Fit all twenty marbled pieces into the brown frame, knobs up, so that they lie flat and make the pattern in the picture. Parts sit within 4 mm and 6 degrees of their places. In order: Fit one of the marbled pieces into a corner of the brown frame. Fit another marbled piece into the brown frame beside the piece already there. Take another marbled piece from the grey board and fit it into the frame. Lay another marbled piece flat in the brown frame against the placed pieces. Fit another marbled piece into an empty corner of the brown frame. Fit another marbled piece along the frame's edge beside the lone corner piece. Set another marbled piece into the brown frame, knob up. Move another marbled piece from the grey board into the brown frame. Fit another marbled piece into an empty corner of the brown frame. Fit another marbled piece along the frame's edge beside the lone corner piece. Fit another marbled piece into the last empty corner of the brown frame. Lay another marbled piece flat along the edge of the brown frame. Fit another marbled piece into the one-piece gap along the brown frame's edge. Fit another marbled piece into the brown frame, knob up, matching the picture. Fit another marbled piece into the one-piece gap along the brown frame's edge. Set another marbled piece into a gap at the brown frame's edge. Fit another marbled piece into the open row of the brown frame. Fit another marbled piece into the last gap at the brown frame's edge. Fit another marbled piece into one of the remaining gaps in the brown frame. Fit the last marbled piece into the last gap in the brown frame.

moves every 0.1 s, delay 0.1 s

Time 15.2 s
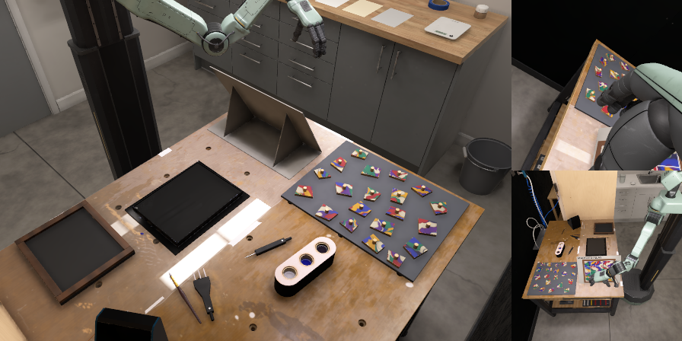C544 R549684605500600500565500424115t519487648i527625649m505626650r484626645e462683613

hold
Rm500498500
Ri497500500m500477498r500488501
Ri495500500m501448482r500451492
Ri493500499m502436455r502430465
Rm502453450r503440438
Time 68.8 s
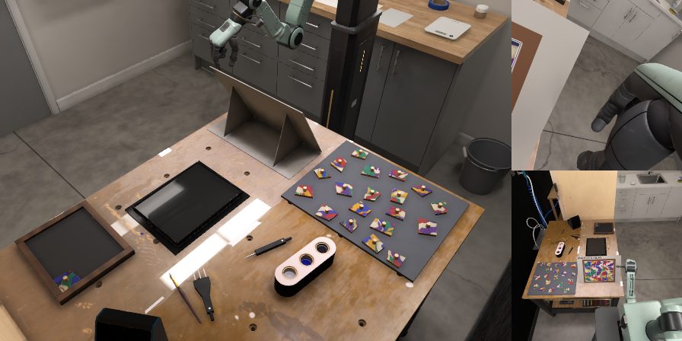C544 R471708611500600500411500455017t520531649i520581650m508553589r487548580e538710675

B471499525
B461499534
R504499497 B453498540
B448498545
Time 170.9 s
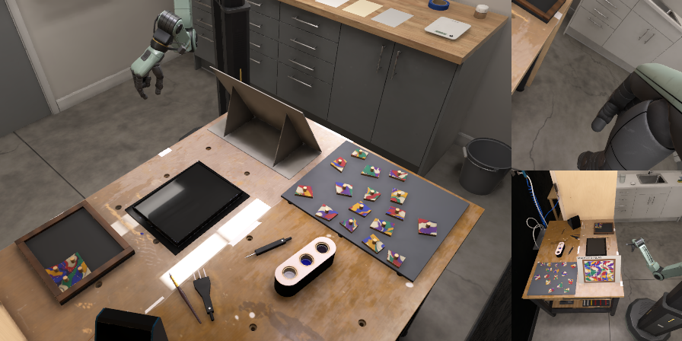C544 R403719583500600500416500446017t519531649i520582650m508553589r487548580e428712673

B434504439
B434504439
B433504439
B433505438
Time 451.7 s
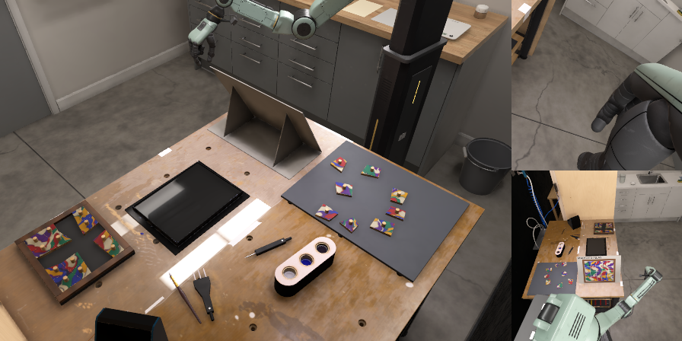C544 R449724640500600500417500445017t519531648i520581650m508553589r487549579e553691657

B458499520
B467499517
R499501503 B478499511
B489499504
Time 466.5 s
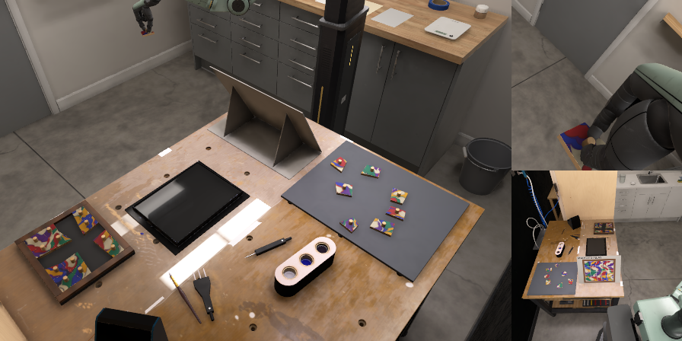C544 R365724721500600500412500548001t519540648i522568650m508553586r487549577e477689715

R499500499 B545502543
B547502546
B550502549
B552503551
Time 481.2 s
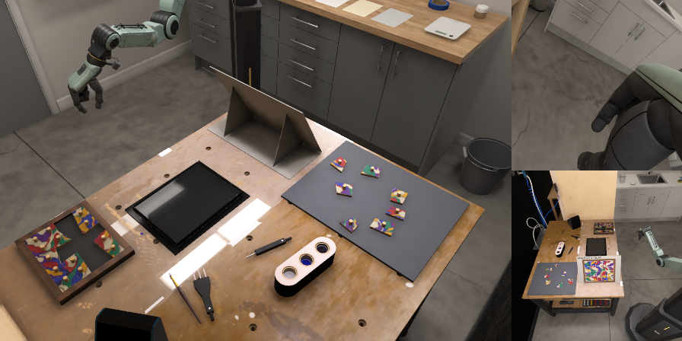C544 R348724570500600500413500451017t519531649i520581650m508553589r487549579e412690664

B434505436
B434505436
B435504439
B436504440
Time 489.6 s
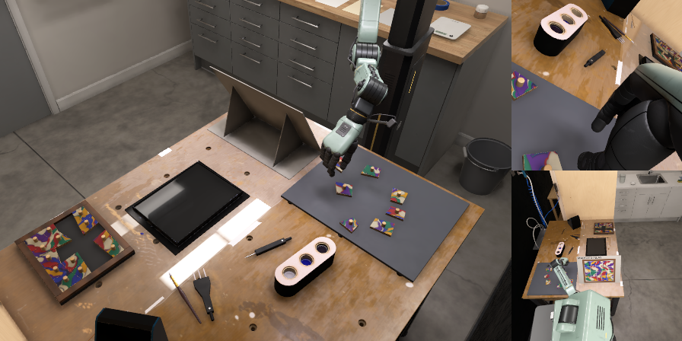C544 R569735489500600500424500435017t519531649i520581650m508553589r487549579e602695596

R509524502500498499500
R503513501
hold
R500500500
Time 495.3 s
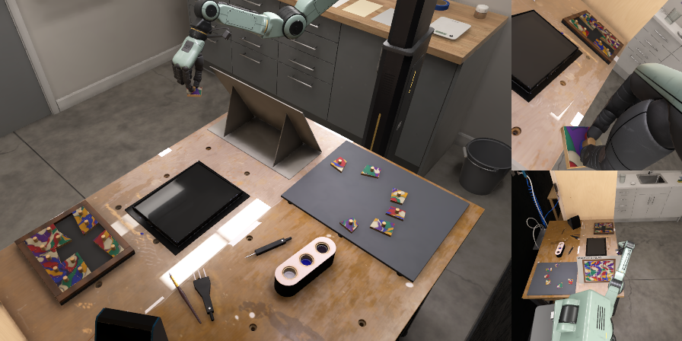C544 R442707576500600499439499420002t519539648i522567650m508553586r487549578e532677635

R494510561
R499512560
R504513560
R509515559
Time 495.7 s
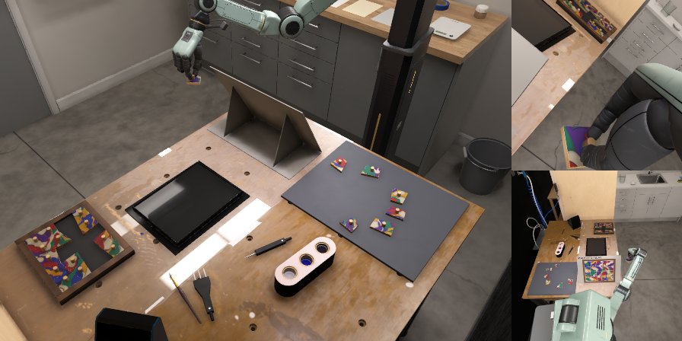C544 R440711603499600499439499420002t519539648i522567650m508553586r487549578e534685650

R515517557
R518518553501501499500
R518516542
R515512528500501499500
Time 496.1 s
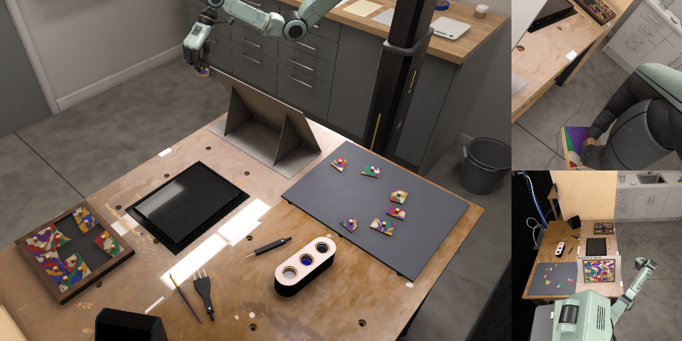C544 R446719627499600499439499421002t519539648i522567650m508553586r487549578e542695661

R508507513
R502502503
hold
hold
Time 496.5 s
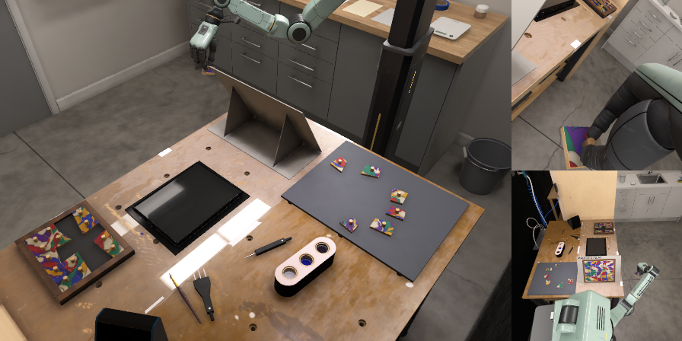C544 R450721633500600499438499421002t519539648i522567650m508553586r487549578e544696663

hold
B500500500
B506500498
B516500495
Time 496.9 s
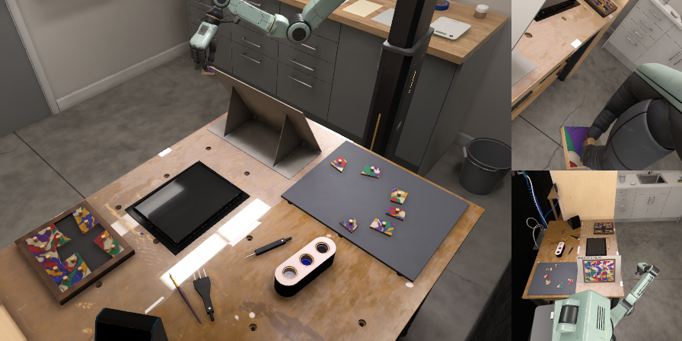C544 R450721633500600499438500421002t519539648i522567650m508553586r487549578e543696664

R498501502500500500500 B526500495
B536500497
B544500495
B550501492
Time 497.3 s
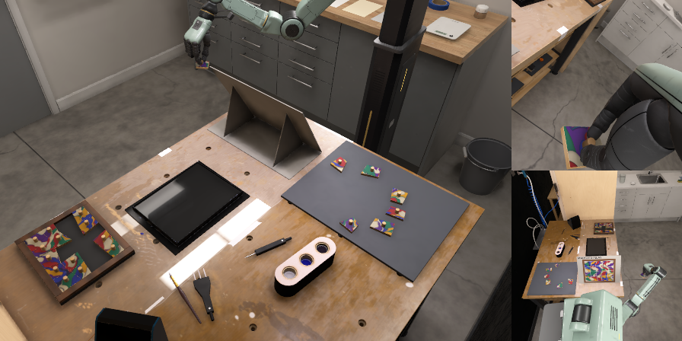C544 R438721649500600500435500424002t519539648i522567650m508553586r487549578e532696677

B554501489
R500500501 B556501486
B555501484
B552501484
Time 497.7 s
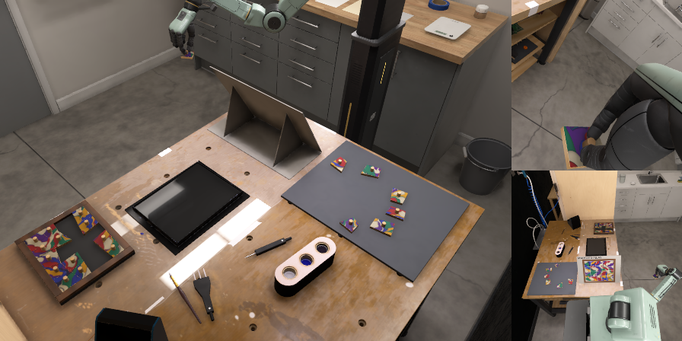C544 R419721672500600500432500427002t519539648i522567650m508553586r487549578e514696696

B547501485
B539501486
B530501488
B519501492
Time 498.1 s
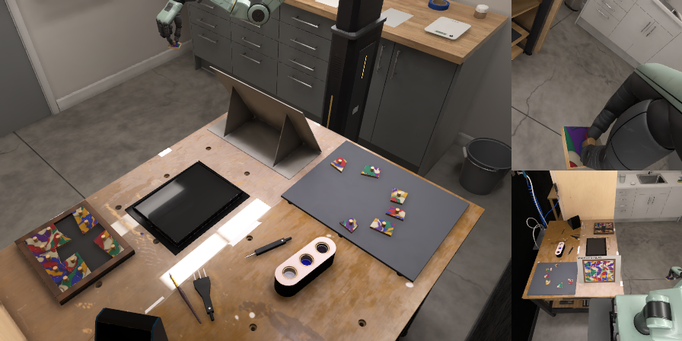C544 R404722693500600500429500430002t519539648i522567650m508553586r487549578e501696712

B509501495
B503501498
B503501502
B506501505
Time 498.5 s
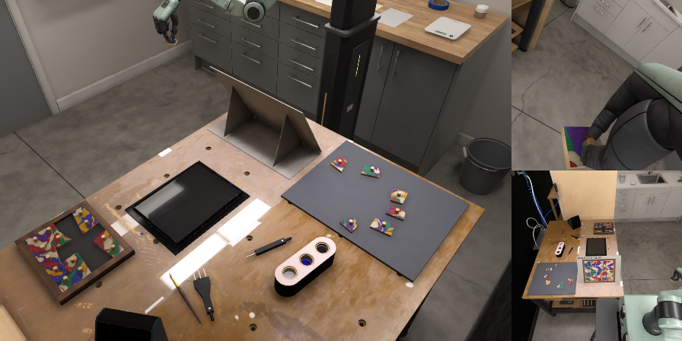C544 R402721697500600500428500430002t519539648i522567650m508553586r487549578e499696714

B509501508
B512501510
B515501513
B517501515
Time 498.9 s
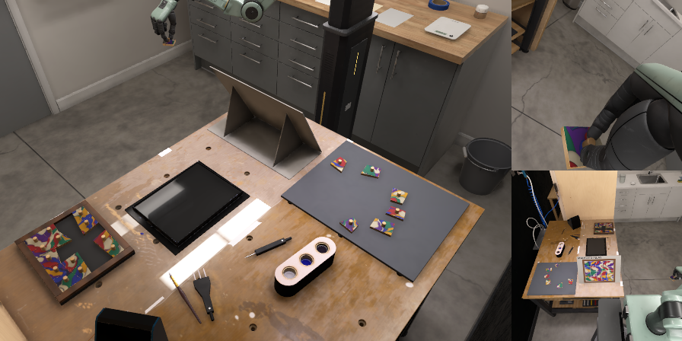C544 R398722695500600500430500428002t519539648i522567650m508553586r487549578e495696715

B520501517
B523501519
B526501522
R500500500 B528501524
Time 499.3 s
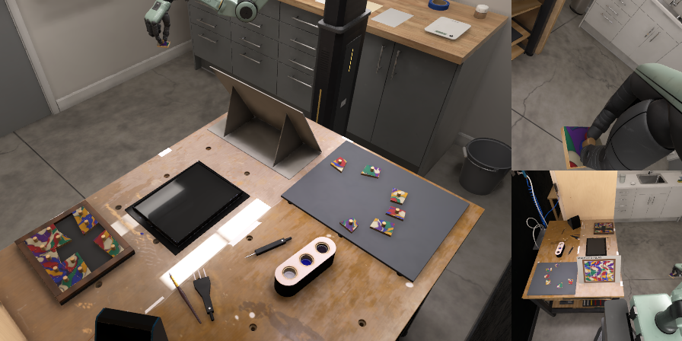C544 R392721689500600500435500424002t519539648i522567650m508553586r487549578e486696715

R500500499 B531502526
B533502528
B536502529
B538502532
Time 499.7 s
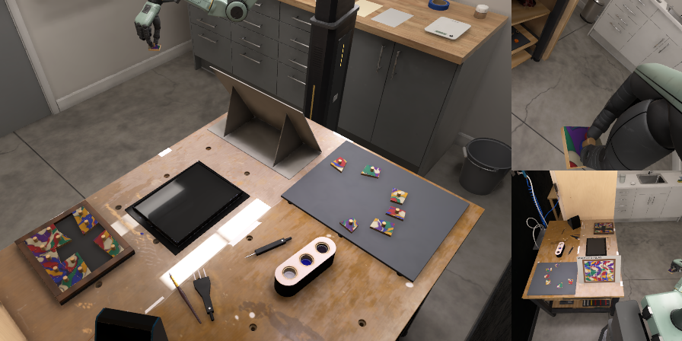C544 R382721681500600500442500418002t519539648i522567650m508553586r487549578e473696716

B540502534
B542502536
B545502538
B547502540
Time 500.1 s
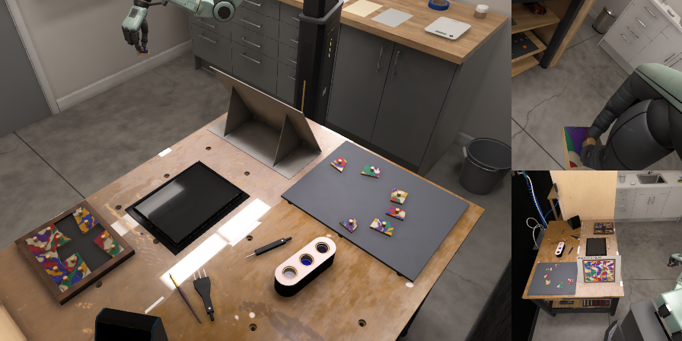C544 R371721669500600500453500412002t519539648i522567650m508553586r487549578e456696715

B549502541
B550502543
B552502546
R501500499 B554502547
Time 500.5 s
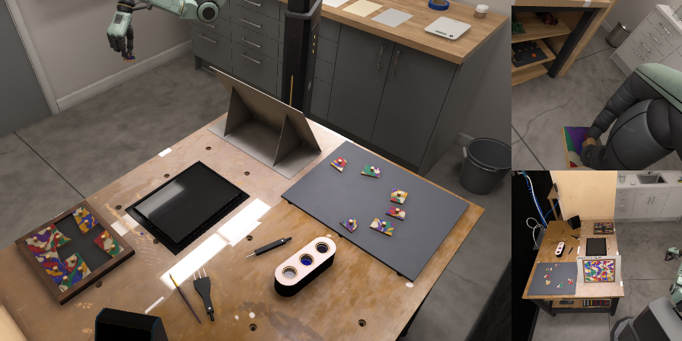C544 R359721654500600500465500406002t519539648i522567650m508553586r487549578e437696711

B556503549
B557503551
B558503551
B560503553
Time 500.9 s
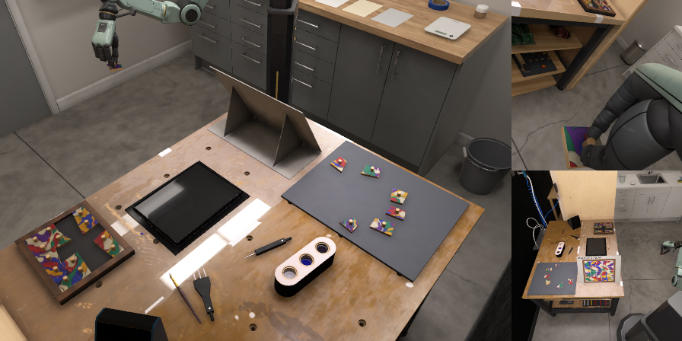C544 R349721635500600500481500402002t519539648i522567650m508553586r487549578e416696703

B561503554
B562503555
B563503556
B564503557
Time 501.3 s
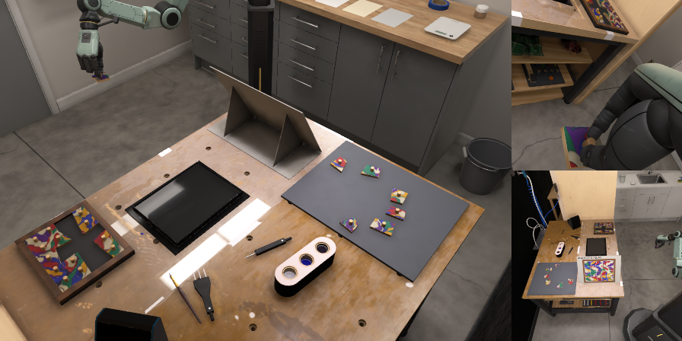C544 R341721612500600500499500400002t519539648i522567650m508553586r487549578e395696691

B565503558
B565504560
B566504561
B566504559
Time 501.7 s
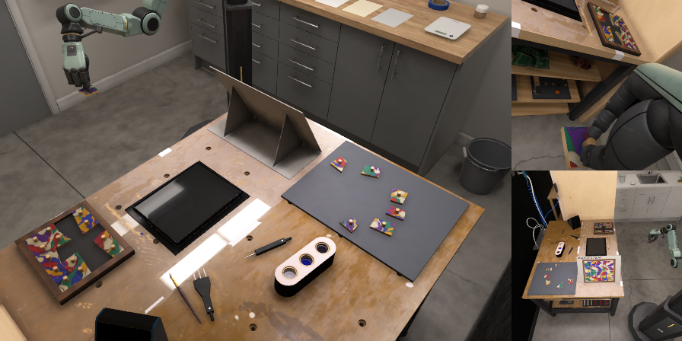C544 R338721587500600500518500402002t519539648i522567650m508553586r487549578e375696675

B566504559
B567504560
B567504559
B566504559
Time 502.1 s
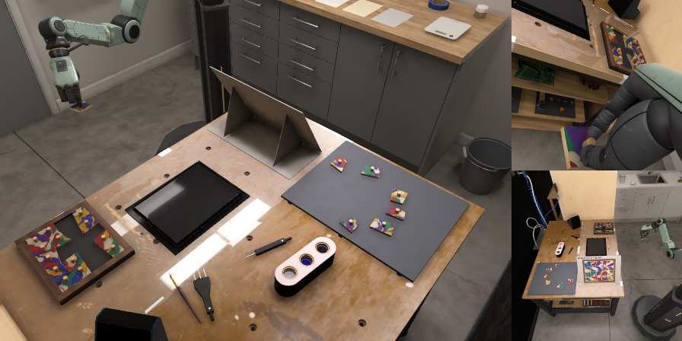C544 R339721561500600500536500407002t519539648i522567650m508553586r487549578e359696654

B566504559
B566504558
B565504558
B564504557
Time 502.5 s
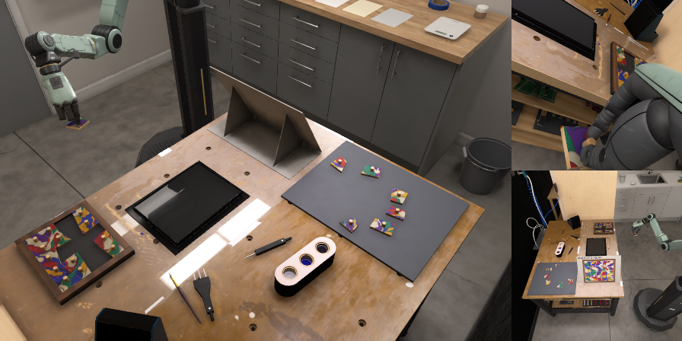C544 R345721535500600500553500415002t519539648i522567650m508553586r487549578e347696631

B564504556
B564503555
B563503554
B561503555
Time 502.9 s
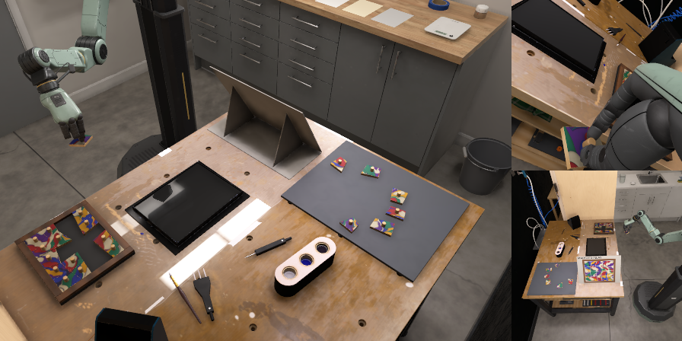C544 R355721513500600500568500427002t519539648i522567650m508553586r487549578e340696607

B560503554
B559503552
B558503551
B556503550
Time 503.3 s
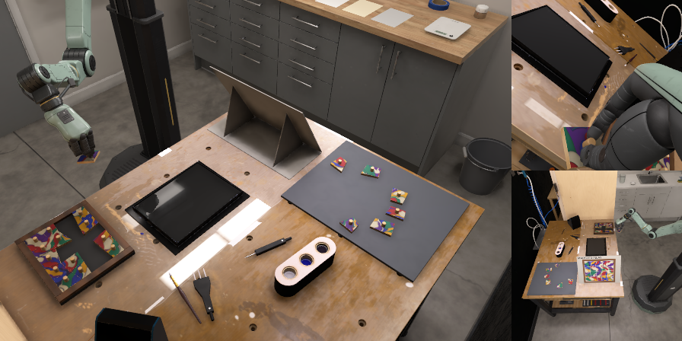C544 R369721493500600500580500440002t519539648i522567650m508553586r487549578e337696584

B554503548
B552502546
B551502544
B550502544
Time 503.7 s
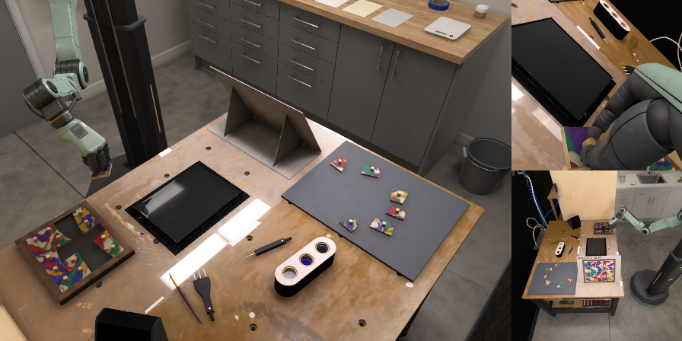C544 R384721478500600500588500453002t519539648i522567650m508553586r487549578e338696563

B547502542
B545502539
B543502537
B541501535
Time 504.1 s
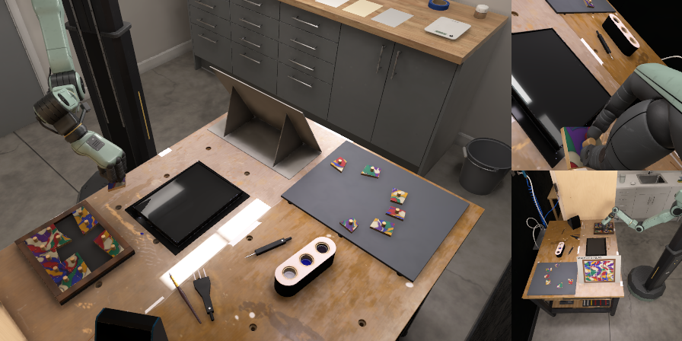C544 R399721467500600500594500465002t519539648i522567650m508553586r487549578e342696546

R500500500 B539501533
B536501533
B533501530
R500499501 B531501527
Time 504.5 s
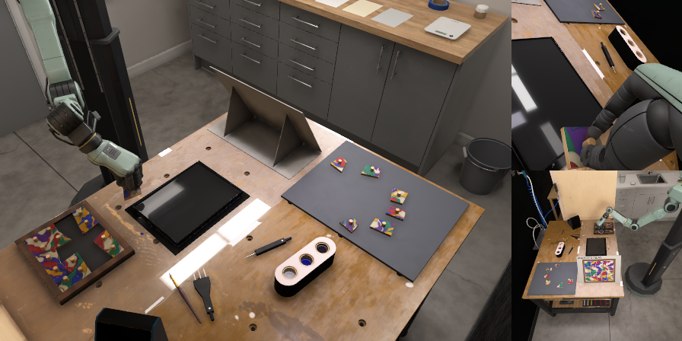C544 R411722459500600500597500476002t519539648i522567650m508553586r487549578e346696532

B529501525
B527501523
B524501520
B521500517
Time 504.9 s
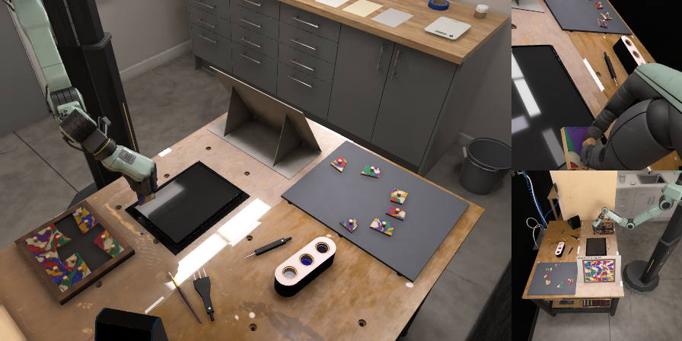C544 R422721455500600500599500484002t519539648i522567650m508553586r487549578e350696522

R499500500 B518500515
B515500514
B513500512
B510500510
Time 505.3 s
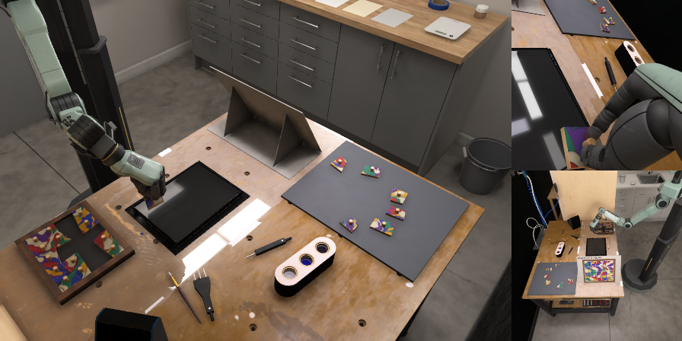C544 R427722452500600500599500488002t519539648i522567650m508553586r487549578e352696516

B507500508
R500499501 B504500506
hold
hold
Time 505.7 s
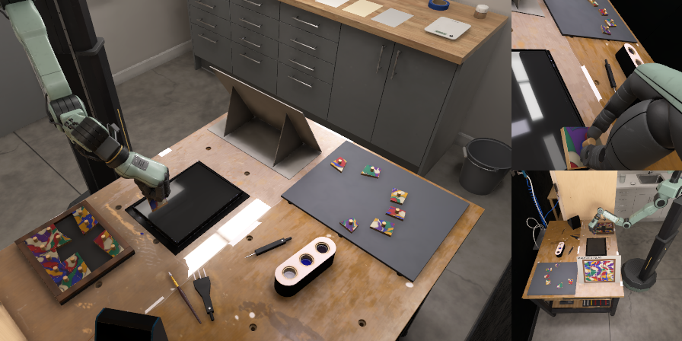C544 R429722451500600500599500490002t519539648i522567650m508553586r487549578e353696515

hold
hold
hold
hold
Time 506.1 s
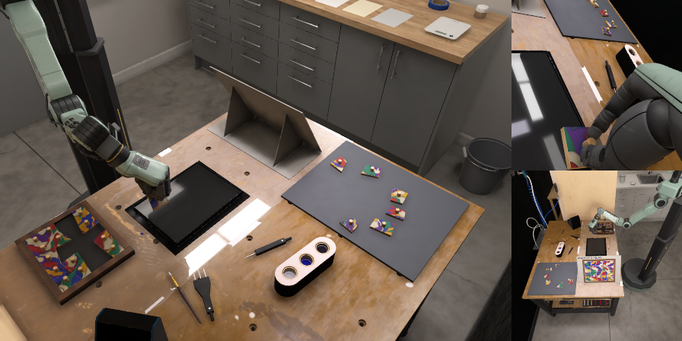C544 R429721451500600500600500490002t519539648i522567650m508553586r487549578e353696515

hold
R488501493
R474503485500499500500
R460505477500498500500
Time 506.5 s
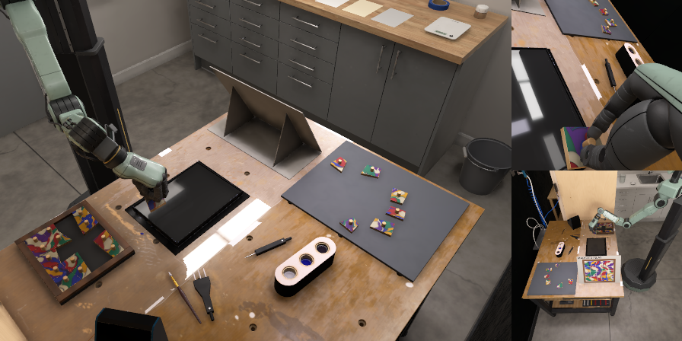C544 R424722448500600500600500491002t519539648i522567650m508553586r487549578e351697514

R449507472500498500500
R444509472500497500500
R443510475
R442511478500498501500
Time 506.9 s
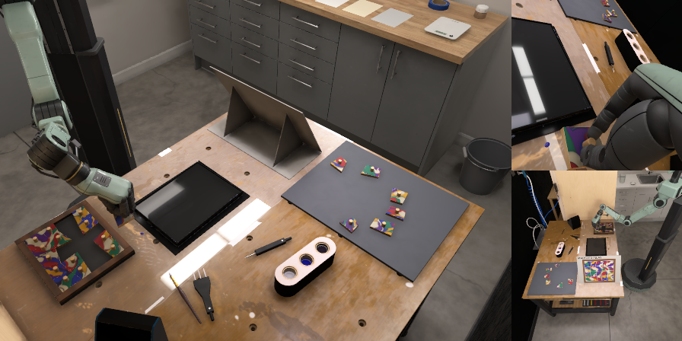C544 R400726436501600500600499494002t519539648i522567650m508553586r487549578e339697509

R441513480500497501500
R442515483
R443518486500498501500
R450524490500497501500
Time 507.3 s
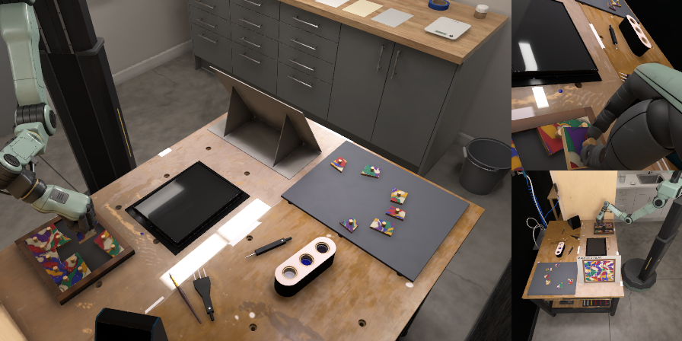C544 R374733429501600500600499498002t519539648i522567650m508553586r487549578e327698506

R461527493
R479527497
R493524499
R500514500
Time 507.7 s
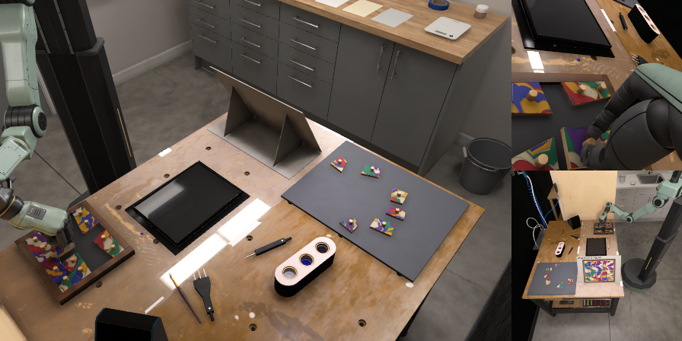C544 R363745427500600500600500500002t519539648i522567650m508553586r487549578e322699506

R501504500
hold
hold
R500504500500500499500
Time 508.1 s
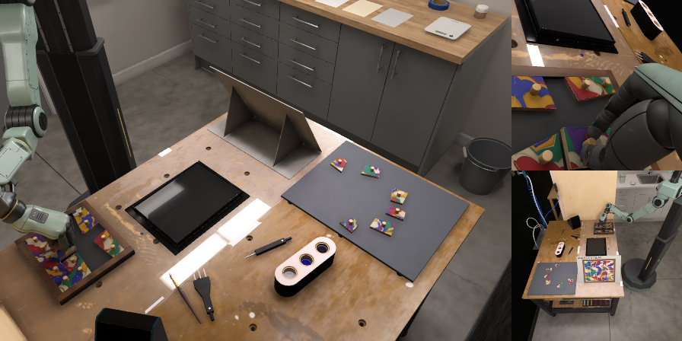C544 R363746427500600500600500500002t519539648i522567650m508553586r487549578e323699506

R500509500501500498500
R499508499
R498504497500500499500
R498502498
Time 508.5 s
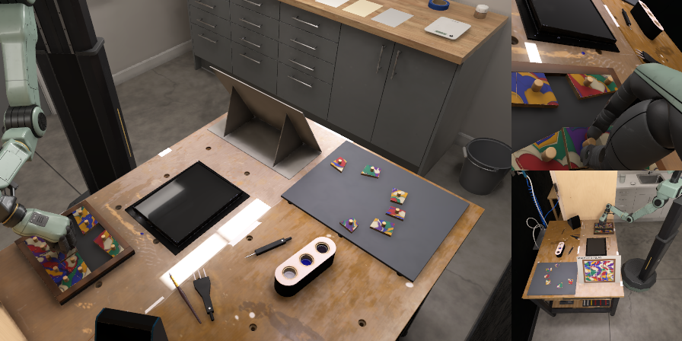C544 R362749426502600501600498500002t519539648i522567650m508553586r487549578e322698506

R499501500
Rt501502500r500500499
hold
hold
R500501500t500501500i500499500
